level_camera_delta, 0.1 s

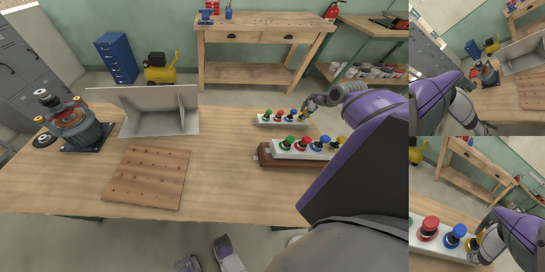R 490 470 493, 0 100 0, 29 0 96, 24, tips 15 20 124, 17 74 126, 7 44 74, -10 40 66. L -455 138 8, 0 100 0, 41 0 -91, 96, tips 15 12 123, 21 -106 124, 4 -106 125, -12 -107 122. Base. Head -24 53. Camera 566, 0 80 60, 100 0 0

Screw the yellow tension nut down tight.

R514500503499492500502t500500500i497504500m500500500r500500500 L501499499500500500500 B500500500 E499500
